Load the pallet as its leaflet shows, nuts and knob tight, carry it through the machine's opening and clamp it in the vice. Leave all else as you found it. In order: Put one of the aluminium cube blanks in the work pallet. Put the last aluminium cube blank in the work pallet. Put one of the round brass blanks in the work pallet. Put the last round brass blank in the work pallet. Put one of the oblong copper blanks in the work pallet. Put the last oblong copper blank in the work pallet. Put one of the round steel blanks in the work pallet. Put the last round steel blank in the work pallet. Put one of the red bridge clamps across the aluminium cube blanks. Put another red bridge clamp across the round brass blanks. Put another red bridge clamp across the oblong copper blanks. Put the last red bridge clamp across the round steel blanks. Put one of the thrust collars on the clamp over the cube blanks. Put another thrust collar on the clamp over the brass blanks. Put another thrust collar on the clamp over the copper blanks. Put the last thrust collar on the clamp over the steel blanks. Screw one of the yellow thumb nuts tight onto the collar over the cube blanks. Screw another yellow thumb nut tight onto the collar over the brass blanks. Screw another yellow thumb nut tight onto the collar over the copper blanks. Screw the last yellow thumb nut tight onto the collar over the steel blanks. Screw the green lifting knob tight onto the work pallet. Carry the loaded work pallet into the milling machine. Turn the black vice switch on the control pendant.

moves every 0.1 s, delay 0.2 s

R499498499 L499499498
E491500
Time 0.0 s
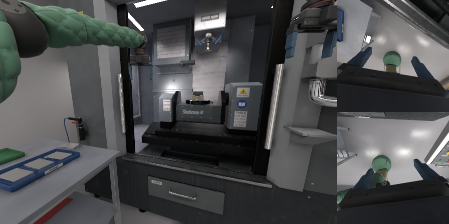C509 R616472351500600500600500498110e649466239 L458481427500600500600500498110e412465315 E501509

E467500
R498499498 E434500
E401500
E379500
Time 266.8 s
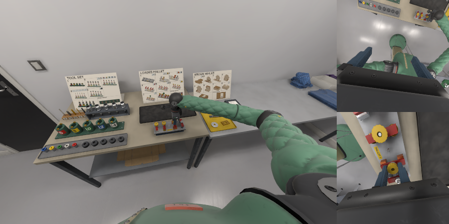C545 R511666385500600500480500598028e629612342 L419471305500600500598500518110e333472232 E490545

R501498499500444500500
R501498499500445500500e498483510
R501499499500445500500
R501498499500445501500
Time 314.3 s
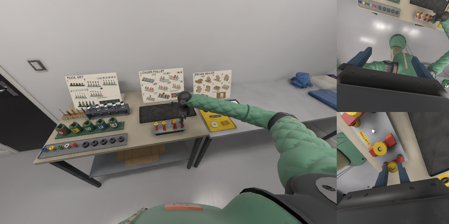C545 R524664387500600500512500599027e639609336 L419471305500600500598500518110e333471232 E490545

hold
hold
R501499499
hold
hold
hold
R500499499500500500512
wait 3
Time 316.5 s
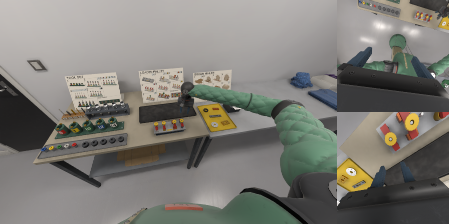C545 R531658405500600500400500502042e640594342 L420471305500600500598500518110e333471232 E490545

R509500522501452500505
R509500523500451500500e493490509
R509500522500452500500e491490510
R509499522501452500500
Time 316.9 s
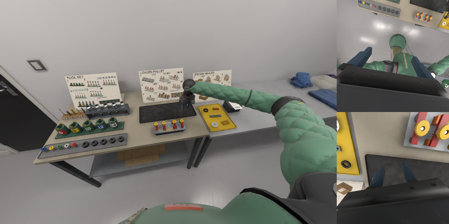C545 R534659415500600500425500434047e639590345 L420471305500600500598500518110e333471232 E490545

R509500522501451500503
R509499523500451500500
R508499522500451500500
R508500522500450500500
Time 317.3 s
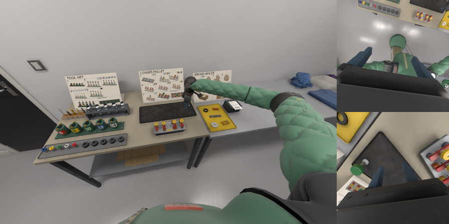C545 R538659425500600500487500401050e637587348 L420471305500600500598500518110e333471232 E490545

R508500522500451500500
R509500523501451500500
R509500522501452500503
R509499522500452500504
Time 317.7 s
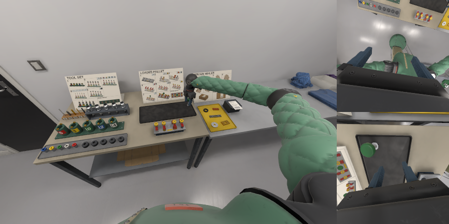C545 R541660435500600500558500419050e634584350 L420471305500600500598500518110e333471231 E490545

R508499522500452500500
R509500522500451500500
R509500522500451500500
R508499519501457500500
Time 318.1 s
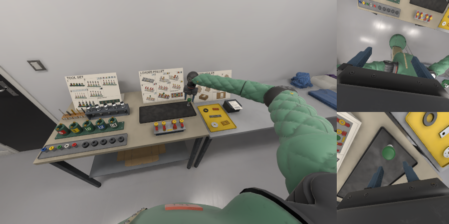C545 R545661445500600500598500478054e630583353 L420471305500600500598500518110e333471231 E490545

R504498510501476500500
hold
hold
hold
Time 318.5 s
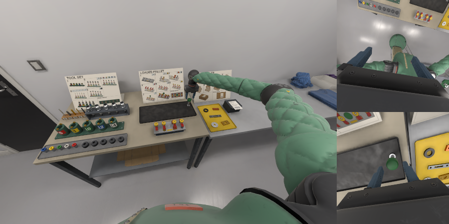C545 R547661451500600500598500518054e628582355 L420471305500600500598500518110e333471231 E490545

hold
R500505499e491502505
R500510500
R500513500
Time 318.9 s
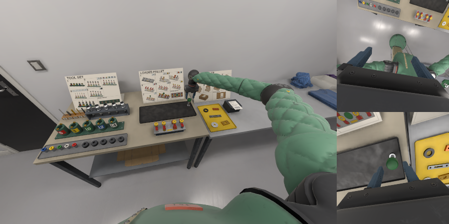C545 R547661451500600500598500517054e628582355 L420471305500600500598500518110e333472231 E490545

R500514499
R500513498
R500511498
R500507499
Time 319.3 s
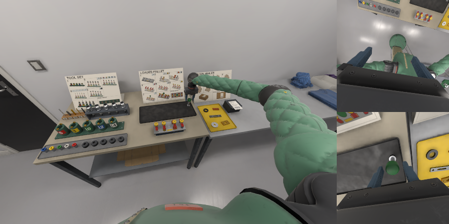C545 R547668451500600500599500517054e626584355 L420471305500600500598500518110e333471231 E490545

hold
hold
R500498498500500500460
R500499498500500500460
R500499499500500500460
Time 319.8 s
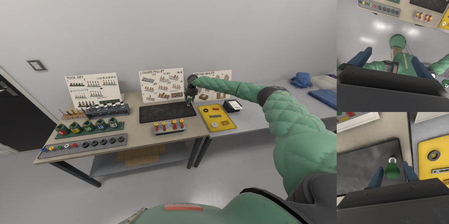C545 R547670451500600500599500517054e626585355 L420471305500600500598500518110e333471231 E490545

R500499499500500500463
hold
hold
hold
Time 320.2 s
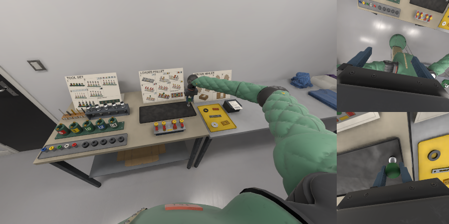C545 R547670451500600500599500517034e626585355 L420471305500600500598500518110e333471231 E490545

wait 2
R500489499
R498480496
R489477482
R478481466
R473482459
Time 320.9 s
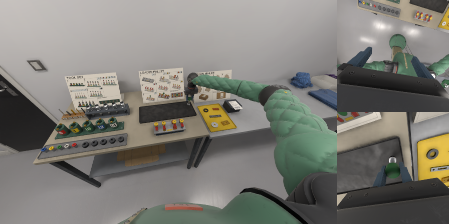C545 R546665449500600500599500517034e627583355 L420471305500600500598500518110e333471231 E490545

R472482457
R473483459
R472484458
R472484458
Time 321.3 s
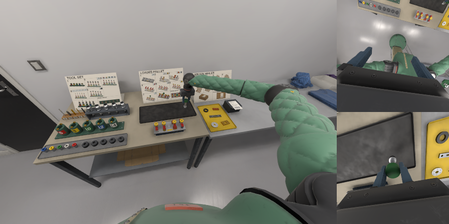C545 R533657430500600501599500517034e632581353 L420471305500600500598500518110e333471231 E490545

R472484458
R472483457
R472483457
R472483458e489497508
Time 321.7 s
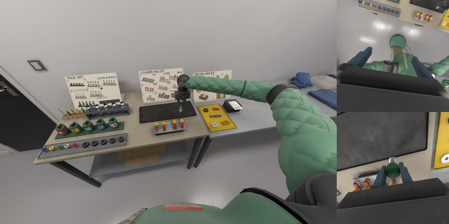C545 R523652415500600500599500517034e632580353 L420471305500600500598500518110e333471231 E490545

R471483458
R472483459
R473484458
R477492464
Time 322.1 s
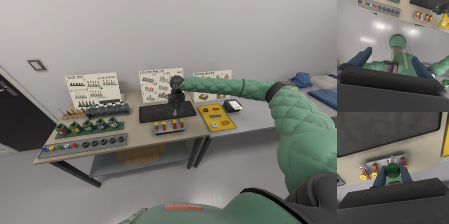C545 R509644394500600500599500517034e629578356 L420471305500600500598500518110e333471232 E490545

R482501472
R490517484
R497529493
R501532498
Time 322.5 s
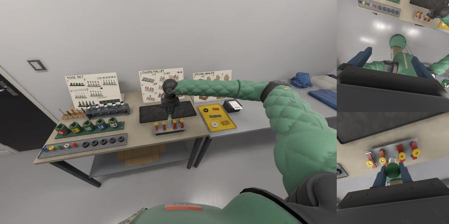C545 R501643383500600500599500517034e625579358 L419471305500600500598500518110e333471232 E490545

R502526499
R502514499
R501504499
hold
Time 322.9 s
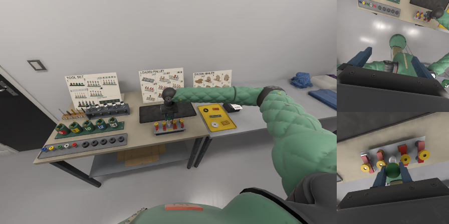C545 R501656382500600500599500517034e623586357 L420471305500600500598500518110e333471232 E490545

hold
hold
R501499500
R501501500500501500500
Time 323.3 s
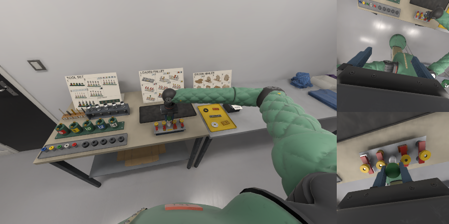C545 R501657382500600500599500517034e624586357 L419471305500600500598500518110e333471232 E490545

R501502499500508500500
R501501499500515500500
R501501498500518500500
R501502498500519500500
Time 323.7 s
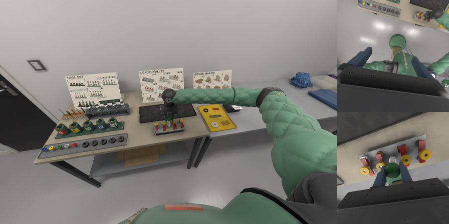C545 R501657383500600500600500509034e623587357 L419471305500600500598500518110e333471232 E490545

R501503498500520500500
R501504499500520501500
R501505499500519501500
R501499500500500500500
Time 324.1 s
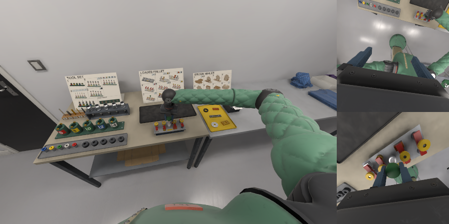C545 R501658383501600500598500480034e623589356 L419471305500600500598500518110e333471232 E490545

R501499499500494500500
hold
hold
hold
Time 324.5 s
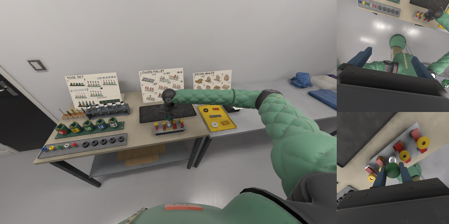C545 R501657383500600500597500476034e623590356 L419471305500600500598500518110e333471232 E490545

hold
hold
R501500499500501500500
hold
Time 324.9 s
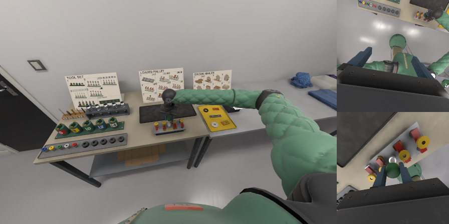C545 R501657383500600501597500476034e623590356 L419471305500600500598500518110e333471232 E490545

R501501499
hold
R501502499
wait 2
R502501498
R501501498
R500501499
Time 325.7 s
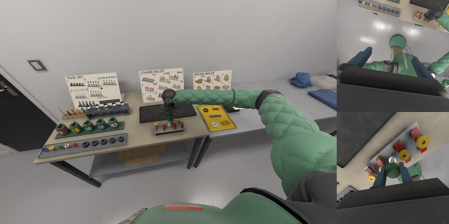C545 R501657383500600501597500475034e623590356 L419471305500600500598500518110e333471232 E490545

R500502500499500500500
hold
R501501499
R501501500
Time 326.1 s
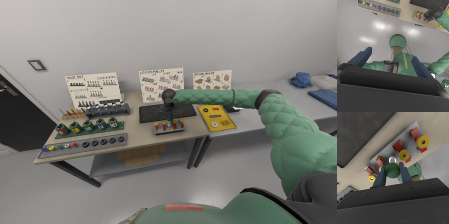C545 R501657383501600500597499475034e623590356 L419471305500600500598500518110e333471232 E490545

R502501500
hold
R503501498
R503502497
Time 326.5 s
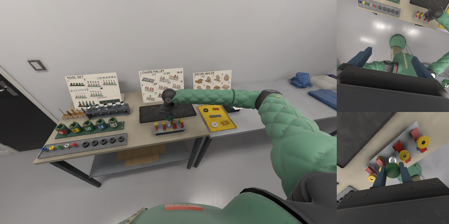C545 R501657383500600500597499475034e623590356 L419471305500600500598500518110e333471232 E490545

hold
R501499498
R500498499
R501500499
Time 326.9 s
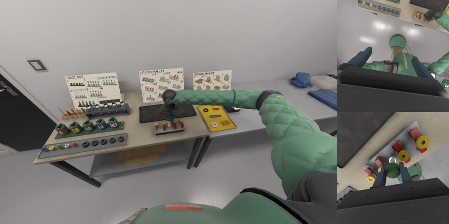C545 R501658382500600500597500475034e624590355 L419471305500600500598500518110e333471232 E490545

R501501499
R501502499
R501502499
R501502499
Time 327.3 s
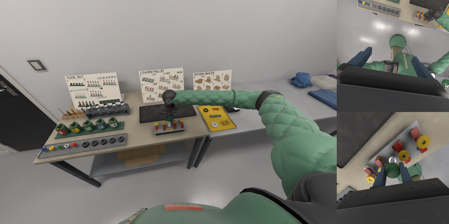C545 R501659382500600500597500475034e623591355 L419471305500600500598500518110e333471232 E490545

R501503499
R501504499499500500500
R501503499
hold
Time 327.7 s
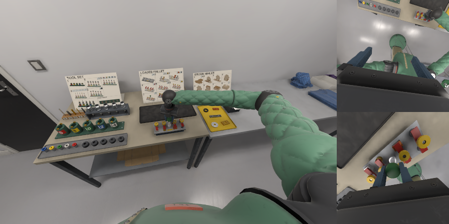C545 R501659383501600500597499475034e623591356 L420471305500600500598500518110e333471232 E490545

R502502499
hold
R501499499500500500500
hold
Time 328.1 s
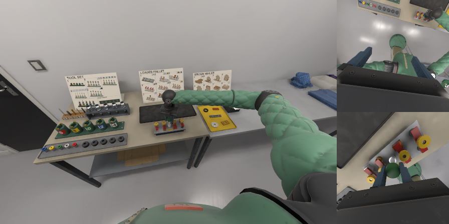C545 R501659383501600499597499475034e623591356 L419471305500600500598500518110e333471232 E490545

hold
hold
hold
R501499499500522500500
R501499499500544500500
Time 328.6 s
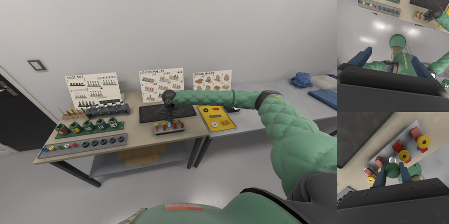C545 R501659382501600499597499475034e623591356 L419471305500600500598500518110e333471232 E490545

R501499500501552500500
R501499500501552500500
R501499499501553500500
R501499500500553500500
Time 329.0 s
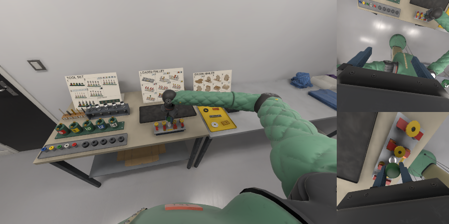C545 R501659382501600499572499430034e623595354 L419471305500600500598500518110e333471232 E490545

R501499500500552500500
R501499499501554500500
R501499499501553500500
R501499499501552500500e495514496
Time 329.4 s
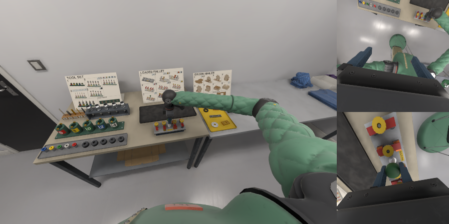C545 R501659382501600499491499400034e623603351 L420471305500600500598500518110e333471232 E490545

R501499499501552499500
R501499499501553499500
R501499499501553499500
R502499499501554499500
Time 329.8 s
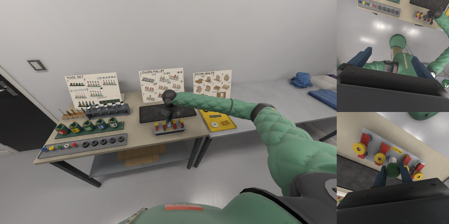C545 R501659382500600499423499436034e622609348 L420471305500600500598500518110e333471232 E490545

R502499499501554499500
R501499499501553499500
R501499499501553498500
R501499499500552499500
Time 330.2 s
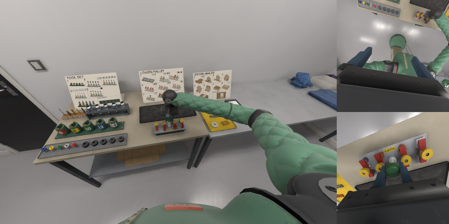C545 R501659383500600499401500511034e621617344 L419471305500600500598499518110e333471232 E490545

R501499499500552499500
R501499498499553499500e490518494
R501499498499552499500
R501499498499549500500
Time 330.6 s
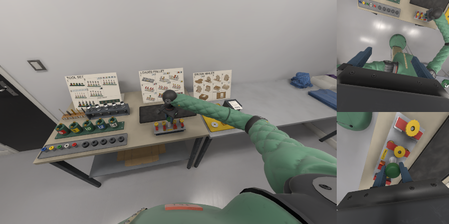C545 R501659383500600500430500572034e619624341 L419471305500600500598500518110e333471232 E490545

R501499499499532500500
R501499499499511500500
hold
L502499499
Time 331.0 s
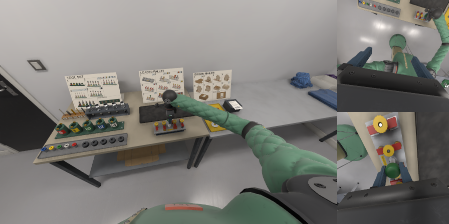C545 R501659383501600500489500599034e616630338 L419471305500600500598500518110e333471232 E490545

R501499499499496500513
R500499499499478500500
R500499499499458500500
R500500499499447500500
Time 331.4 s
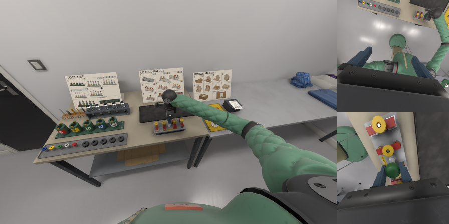C545 R501659383501600500484500599034e617629339 L419471305500600500598500518110e333471232 E490545

R501499499499446500500
R502498499499446500500
R501498499499447501500
R501498499499446501500
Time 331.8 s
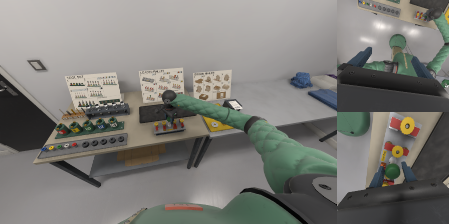C545 R501660383501600500426501567047e619622343 L419471305500600500598500518110e333471232 E490545

R502498499499447501500
R502498499500446501500
R501499499500446501500
R500499499500446501500
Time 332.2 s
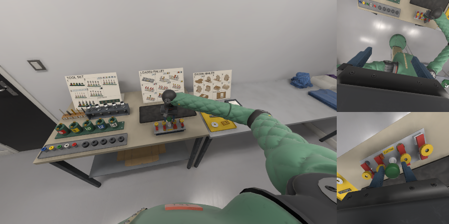C545 R501659383501600499400501494047e621614347 L419471305500600500598500518110e333471232 E490545

R501499499500446500500
R501498499499446500500
R501498499499447501500
R501498499499446501500
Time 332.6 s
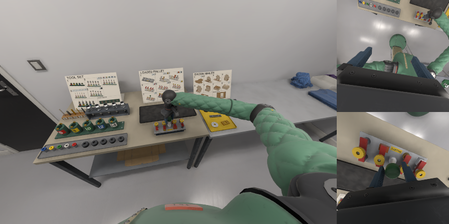C545 R501660382501600500444500417047e622605350 L419471305500600500598500518110e333471232 E490545

R501499499500447501500
R501498500500447501500
R501499499499446501500e498484507
R501498499499446500500
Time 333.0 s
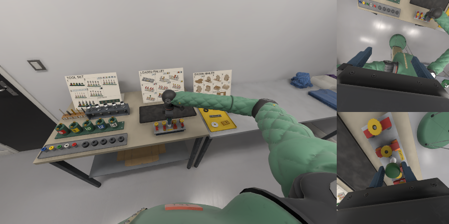C545 R501660382501600499521499402047e623599353 L419471305500600500598500518110e333471232 E490545

R501498499500446501500
R501499499500446501500
R501499499500445500500
R501498499499446500500
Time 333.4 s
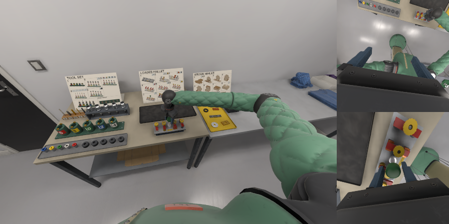C545 R501660382501600499579499439047e623594354 L419471305500600500598500518110e333472232 E490545

R501499499499446501500
R501498500499446501500
R501499499500446501500
R501498499500446500500
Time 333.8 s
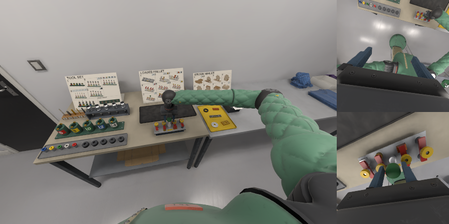C545 R501660382501600499597500525047e623587357 L419471305500600500598500518110e333471232 E490545

R501499499500453500460
R501499499500492500460
R502499499500533500460e497506500
R501499499500552500460
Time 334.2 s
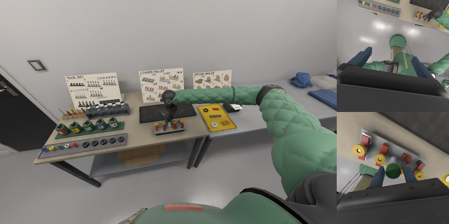C545 R501660382501600499559500581047e623584358 L419471305500600500598500518110e333471232 E490545

R501499499501556500500
R501499499501555500500
R501499499500555499500
R501498499500556499500
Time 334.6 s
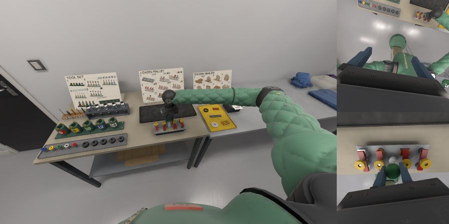C545 R501660382500600499598500520034e623589356 L419471305500600500598500518110e333471232 E490545

R501498499500556499500
R501498499500555499500
R501498499500557498500
R501498499500556498500
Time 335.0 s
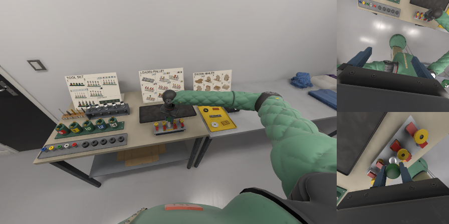C545 R501660382500600499580500440034e624595354 L419471305500600500598500518110e333471232 E490545

R500499499500556499500e494513498
R500499499500556499500
R500499499500555499500
R500499499500556500500
